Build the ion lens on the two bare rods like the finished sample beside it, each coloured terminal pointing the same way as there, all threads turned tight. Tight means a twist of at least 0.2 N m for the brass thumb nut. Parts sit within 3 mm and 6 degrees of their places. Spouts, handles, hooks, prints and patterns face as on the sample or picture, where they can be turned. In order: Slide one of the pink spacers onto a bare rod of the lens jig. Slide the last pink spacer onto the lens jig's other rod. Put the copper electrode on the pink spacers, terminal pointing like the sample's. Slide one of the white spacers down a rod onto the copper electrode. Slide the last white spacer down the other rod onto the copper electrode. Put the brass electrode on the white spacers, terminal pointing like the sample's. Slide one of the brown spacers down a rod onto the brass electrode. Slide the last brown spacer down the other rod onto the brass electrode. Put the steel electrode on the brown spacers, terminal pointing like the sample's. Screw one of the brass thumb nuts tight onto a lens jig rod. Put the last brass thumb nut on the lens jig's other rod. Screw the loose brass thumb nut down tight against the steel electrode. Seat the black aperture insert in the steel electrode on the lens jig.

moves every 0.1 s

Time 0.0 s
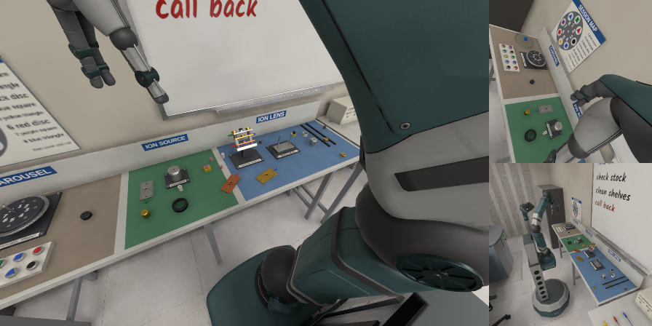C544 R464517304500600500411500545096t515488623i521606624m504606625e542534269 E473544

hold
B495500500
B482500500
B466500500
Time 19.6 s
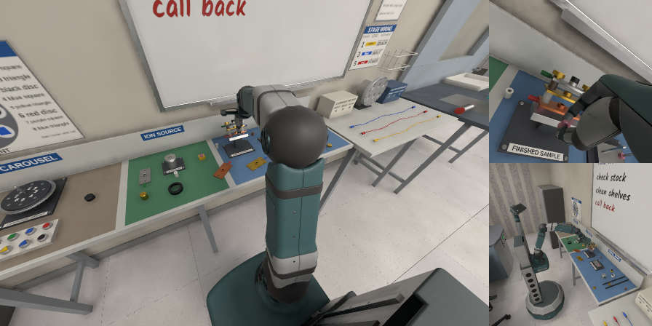C544 R494607418492600499491500600003t515534624i516559625m507545563e521537305 E473544

R555499526500511500500
R554499527500510500500
R553500528500509499500
R550501528501509499500
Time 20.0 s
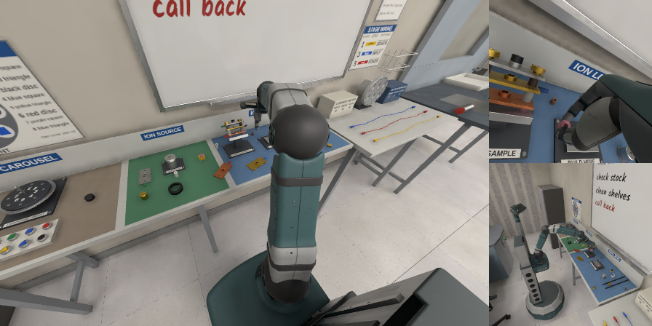C544 R516607430492600500506501600003t515534624i516559625m507545563e525541314 E473544

R546504526501508500500
R535506520501506500500
R523508513500503500500
R512505506
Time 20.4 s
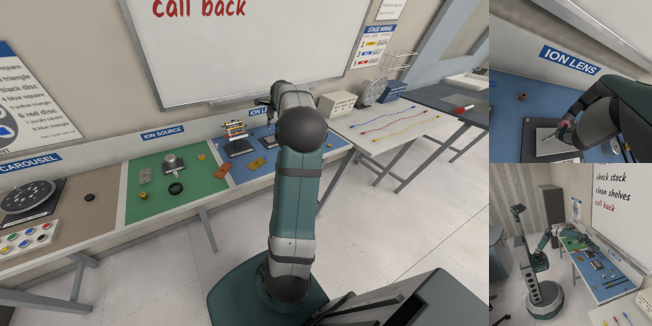C544 R529609438492600501515500599003t515534624i516559625m507545563e529546322 E473544

R505502502
R502500500501500500500
hold
hold
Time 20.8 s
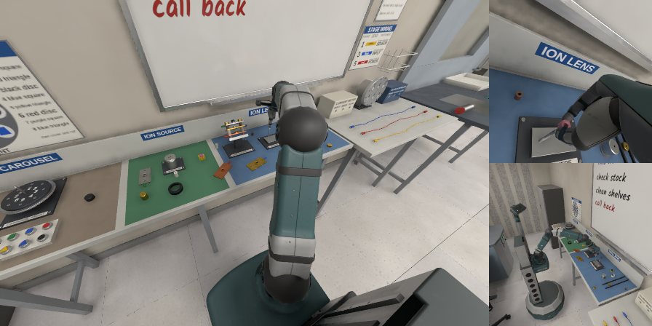C544 R531610440493600501515500599003t515534624i516559625m507545563e529546322 E473544

R500504500
R499508500t502510498
R499510500
R500511500
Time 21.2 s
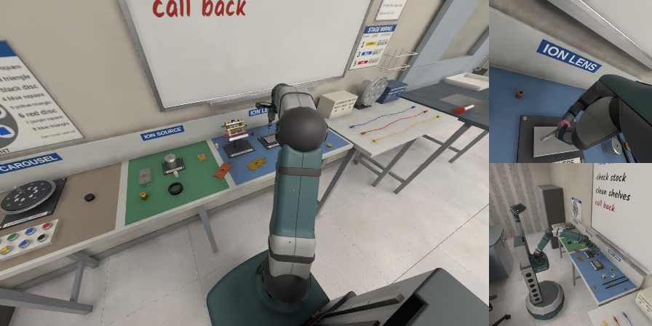C544 R531612440493600501515500599003t516534624i516559625m507545563e529546323 E473544

R500519500
R500528500
R500533500
R500534500
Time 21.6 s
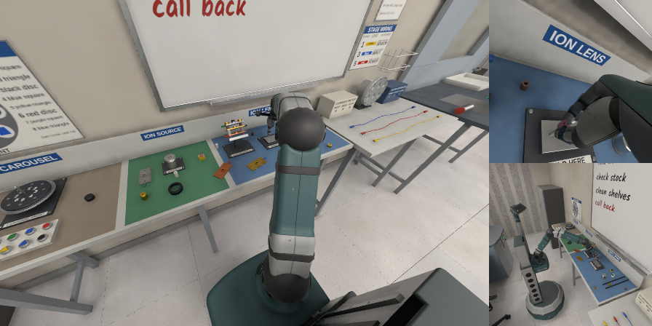C544 R531621440493600501515500599003t516534625i516559625m507545563e529547325 E473544

R500527500
R500517500
R500508499
R500503500
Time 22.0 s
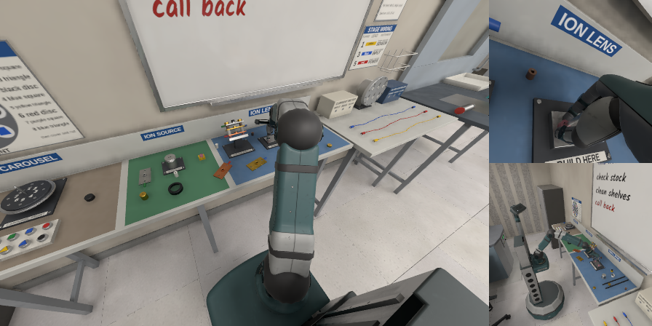C544 R531631440493600501515500599003t516534625i516559625m507545563e530549327 E473544

hold
hold
R500498500t501505499i501495499
R500495500t500501500i500500501
R500486500t500498500i500502500
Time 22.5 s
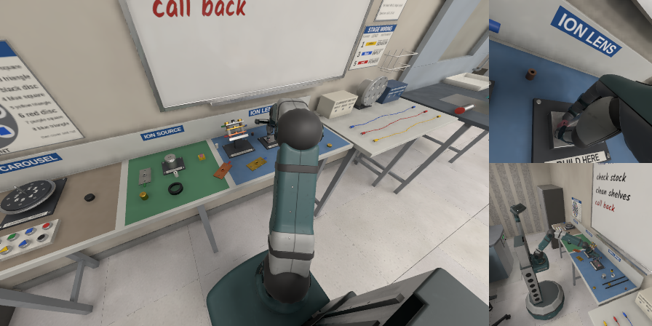C544 R531631440493600501515500599004t516534625i516560626m507545563e529549327 E473544

R500475500t500496500i499504499
R500463500t500491500i499508499m500500502
R500457500m500497504
R500461500t500495499m500500505
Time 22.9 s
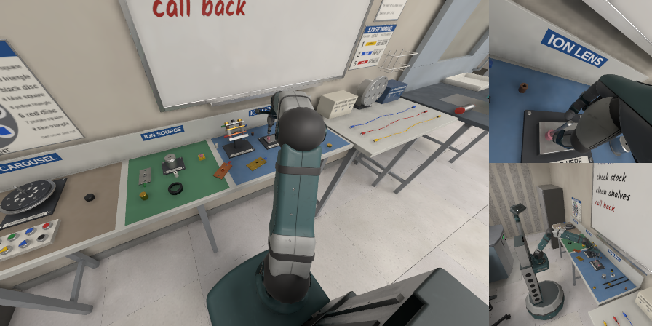C544 R531616440493600502515500599015t516526625i515567625m507544565e529546323 E473544

R500473500i500501500m500500506
R500486500t499500500m500500506
Rm500500503
Rm499500502
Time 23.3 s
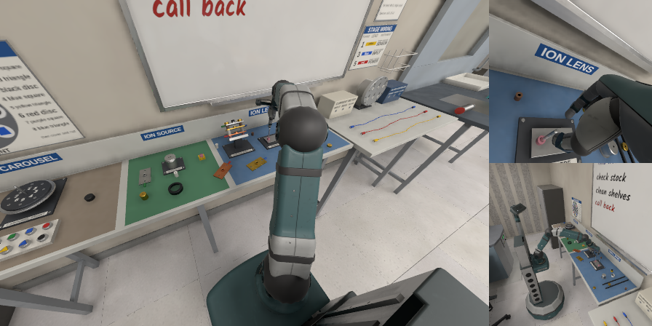C544 R531609440493600501515500599016t515525625i515568625m507544571e529546322 E473544

Rm499500502
hold
R500500500t500497500i499505501
Rt500485502i499517502
Rt500472501i499528501m500500501
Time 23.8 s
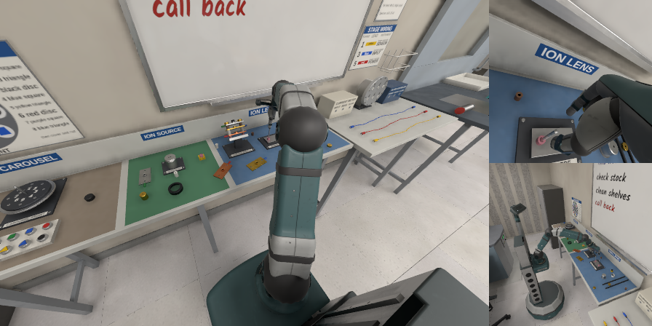C544 R531609440493600501515500599031t515516626i515580627m506543573e529546322 E473544

Rt500468498i500527498
Rt501477496i501520496
hold
hold
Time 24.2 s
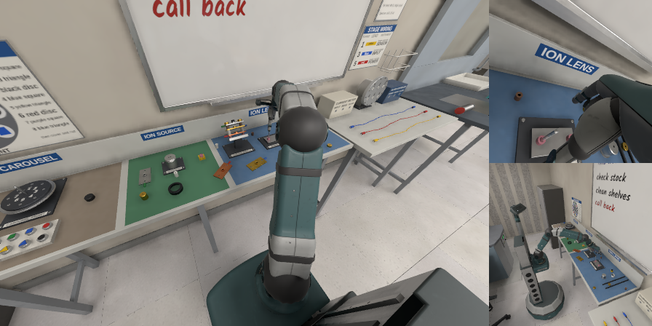C544 R531609440493600501515500599071t515488623i515604624m506543574e529546322 E473544

hold
R500499500t500502501i500499501
R497492497500499500500t500515502i500489502
R492485493500498500500
R480487481500495499500
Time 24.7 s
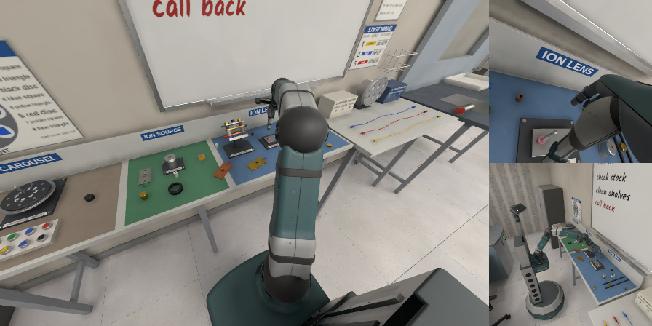C544 R530607439493600501514500599062t515494624i515598625m506543574e529545320 E473544

R468494470500493499500i500496500
R461500463500491499500i500496499
R459504462500490499500t499495498i499499500
R459508462500490499500t500498499i500495500
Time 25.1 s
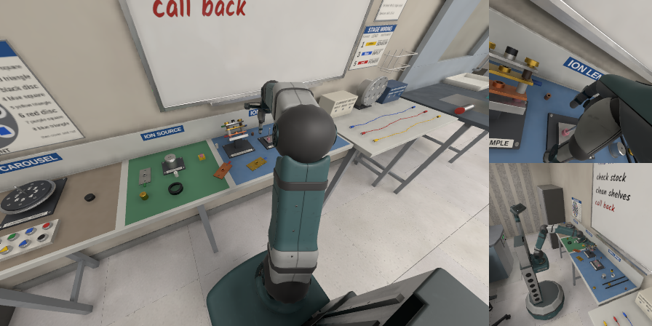C544 R515605424495600501502499600050t516502625i515592625m506543574e525538307 E473544

R458509462500490499500t500500499i500499500
R458510462500489499500t500502500i500496500
R457510462500488499500i500502500
R457512462500488499500
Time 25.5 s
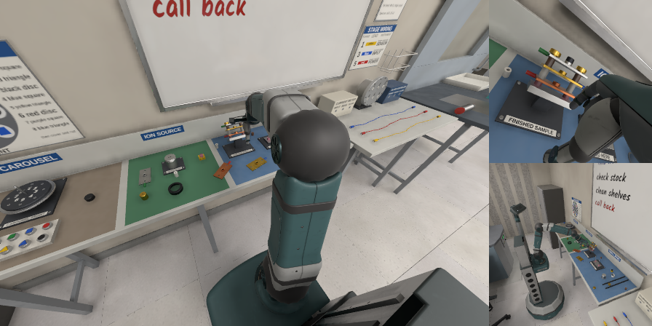C544 R499610407497600502486498599049t516502625i515589626m506543574e523534294 E473544

R458514462500488499500
R458517463500487499500
R459521465500487499500
R464527468500489499500
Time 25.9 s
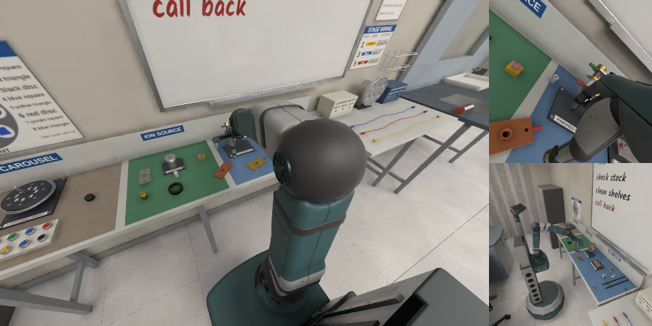C544 R483617391499600502468498595049t515503625i515591626m506543574e523533286 E473544

R470531474500491500500
R479529483500494500500
R489523491500497500500
R495513497
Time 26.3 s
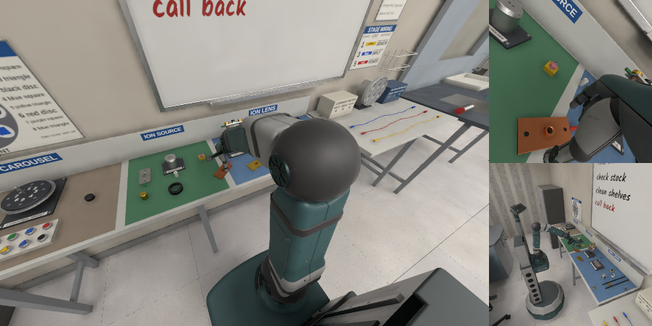C544 R475629383499600503459497591049t515503625i515591626m506543574e522533287 E473544

R498504499
hold
hold
R502497493497500499500
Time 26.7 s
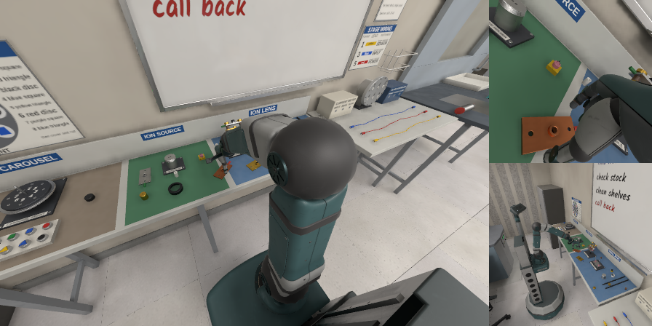C544 R474630383499600502459497591049t515503625i515591626m506543574e522533288 E473544

R505495485494500498500
R509497475490500496500
R512502467487499494500
R514507463488499495500
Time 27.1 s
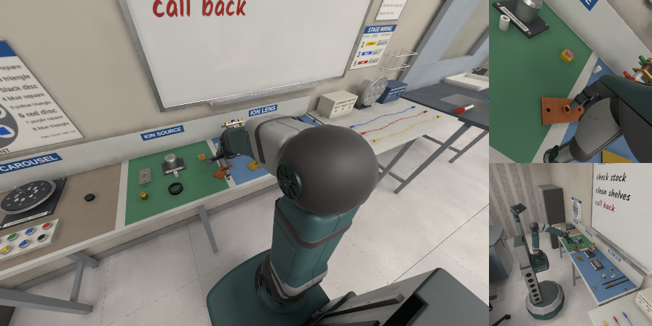C544 R479629371506599487458514590049t515503625i515591626m506543574e524533282 E473544

R513510464491500496500
R509513474495500498500
R504513487498499499500
R498509497
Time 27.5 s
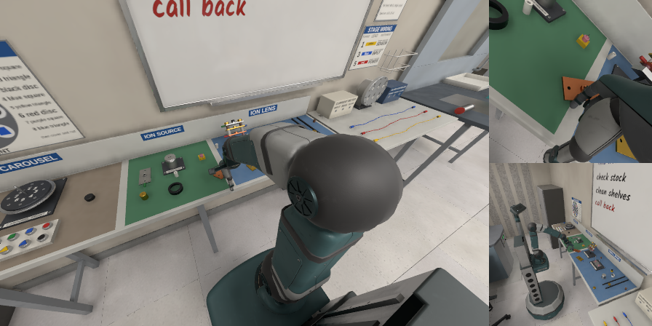C544 R482634361509598482458520589049t515503625i515591626m506543574e526532278 E473544

R492503503499498500500
R485500506500497500500
R480500508500496500500
R477500510500496500500
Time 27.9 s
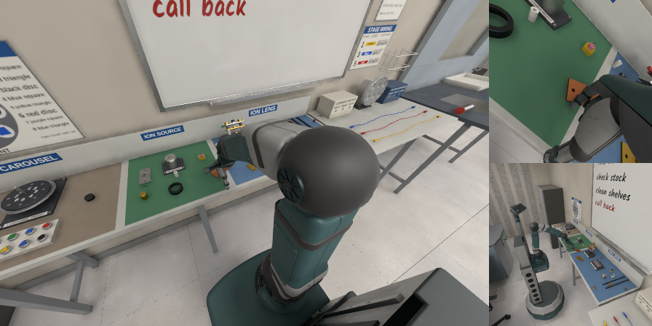C544 R477635363509598482455521587049t515503625i515590626m506543574e524532282 E473544

R477500513500496500500
R478501516500497500500
R480501517500498500500
R485500515
